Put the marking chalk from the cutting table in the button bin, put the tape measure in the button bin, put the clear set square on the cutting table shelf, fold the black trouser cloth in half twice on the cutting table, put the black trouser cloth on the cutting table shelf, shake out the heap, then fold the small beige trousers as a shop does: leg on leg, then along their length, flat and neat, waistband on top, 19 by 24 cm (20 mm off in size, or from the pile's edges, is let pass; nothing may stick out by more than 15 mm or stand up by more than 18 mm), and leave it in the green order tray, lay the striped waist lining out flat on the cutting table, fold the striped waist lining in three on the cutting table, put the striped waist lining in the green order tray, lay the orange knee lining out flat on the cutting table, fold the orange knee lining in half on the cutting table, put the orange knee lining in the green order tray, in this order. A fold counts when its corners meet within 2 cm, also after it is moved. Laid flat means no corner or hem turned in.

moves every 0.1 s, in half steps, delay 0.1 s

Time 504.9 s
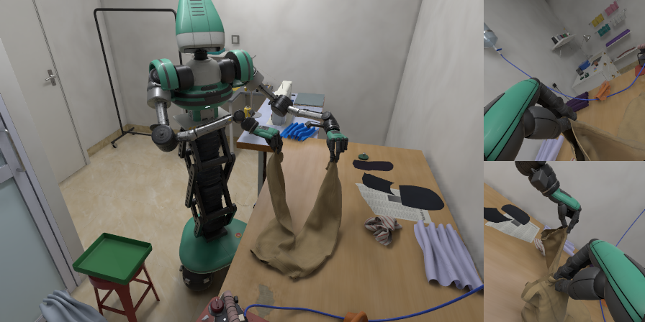C530 R536656541534593488588464470000t514540626i523551626m507552627r490543556l478542551e415638537 L594656521500581441501559581000t515458625i526452625m506451626r489457556l478459551e552640638

R494498462500502500500 L494498458500504500500 B487506506
R492500465500502500500 L492498459 B487507506
R495500468500502500500 L494496462 B488506505
R499498470500502500500 L496498466500502500500 B488506505
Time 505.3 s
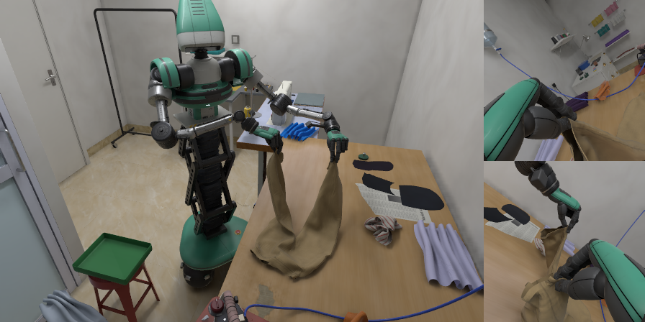C530 R536656540534593489588464470000t514540626i523551626m507552627r490543556l478542551e415636541 L595656521499581441501559581000t515458625i526452625m506451626r489457556l478459551e550638637

R497498470500502500500 L497500468 B489505505
R497498472 L495500470 B490505504
R497500476500502500500 L495498472 B491504503
R496500478 L497498474500502498500 B492504503
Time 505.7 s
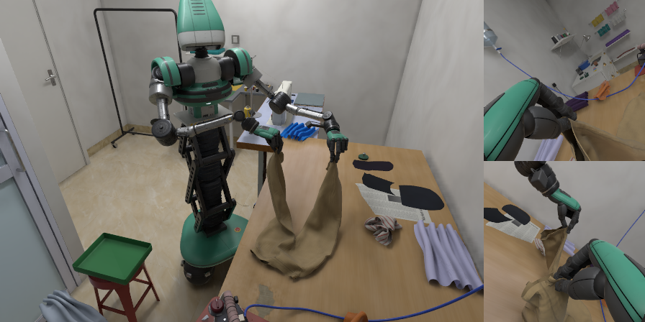C530 R536656541534593489588464470000t514540626i523551626m507552627r490543556l478542551e414635544 L595656521499581441500559581000t515458625i526452625m506451626r489457556l478459551e549635636

R496500482 L498500478 B493504503
R498498484500502498500e495492492 L498498482 B494503503
R501500486 L498500484 B495502502
R499500488 L497500488 B496502502
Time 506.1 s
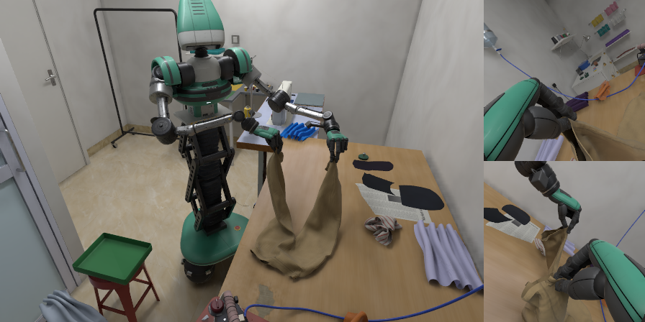C530 R536656541534593489588464470000t514540626i523551626m507552627r490543556l478542551e413634547 L595656521499581441501559581000t515458625i526452625m506451626r489457556l478459551e547632635

R497498492 L497498490 B497502501
R498498496 L499498494
hold
R500500498
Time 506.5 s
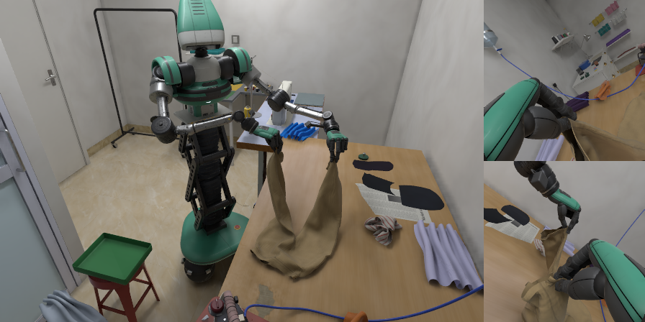C530 R536656541535593489588463470000t514540626i523551626m507552627r490543556l478542551e413633547 L595655521500581441501559581000t515458625i526452625m506451626r489457556l478459551e547631635

hold
hold
R500498502 L498498502500502500500
hold
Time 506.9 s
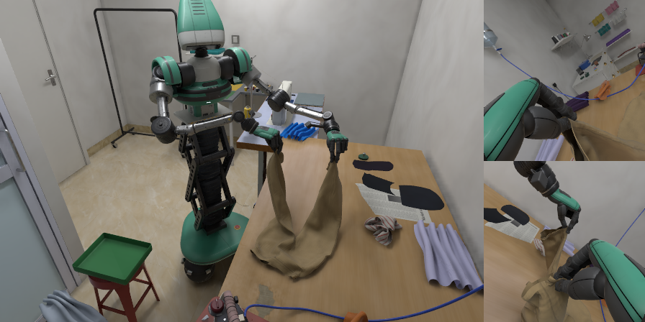C530 R536657540535593489588464470000t514540626i523551626m507552627r490543556l478542551e413633547 L595656521500581441501559581000t515458625i526452625m506451626r489457556l478459551e547631635

L500498500
hold
hold
hold
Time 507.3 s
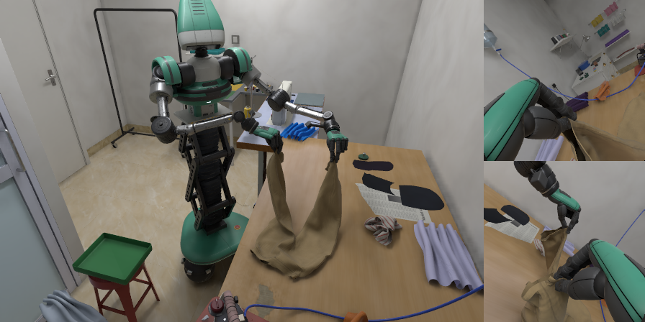C530 R536656540535593489588463470000t514540626i523551626m507552627r490543556l478542551e413633547 L595656521499581441501559581000t515458625i526452625m506451626r489457556l478459551e547631634

hold
hold
L500498500
R500498500e502506498 Le502508502
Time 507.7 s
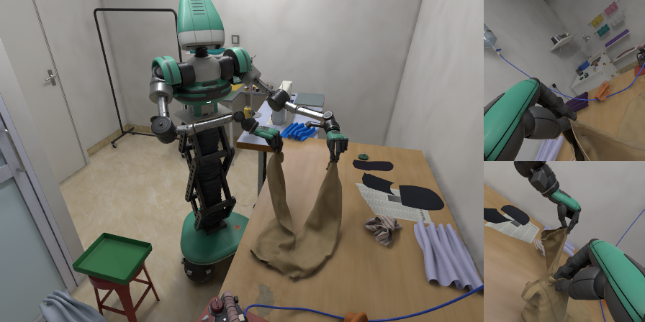C530 R536656540535593489588463470000t514540626i523551626m507552627r490543556l478542551e413633547 L595655521499581441501559581000t515458625i526452625m506451626r489457556l478459551e547631634

Re502510496 Le505516506
Re503516494 Le507524507
Re503516492 L500494500e509524505
R498496502e505520491 Le509526505
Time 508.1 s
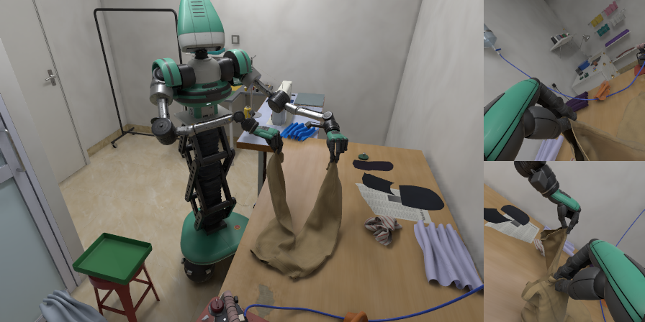C530 R536656540535593489588463470000t514540626i523551626m507552627r490543556l478542551e414635546 L595656521499581441501559581000t515458625i526452625m506451626r489457556l478459551e548633635

Re505522489 Le511528507
Re507524489 Le513532507
Re509526489 Le513534505
Re509526487 Le513534505
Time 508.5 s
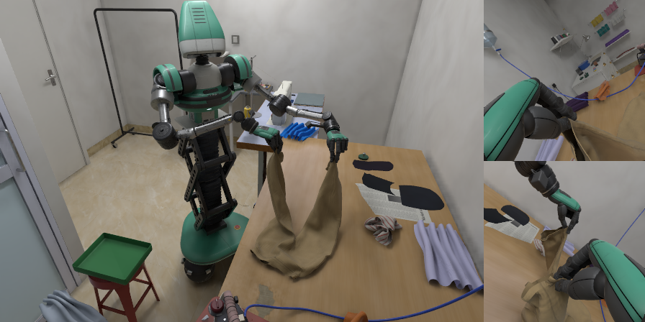C530 R536656541535593489588464470000t514540626i523551626m507552627r490543556l478542551e415640545 L595655521499581441501559581000t515458625i526452625m506451626r489457556l478459551e550640636

R500496500e511526487 L502494500e514534503
Re511528487 Le514536503
Re513530487 Le514536503
Re513530487 Le514536503
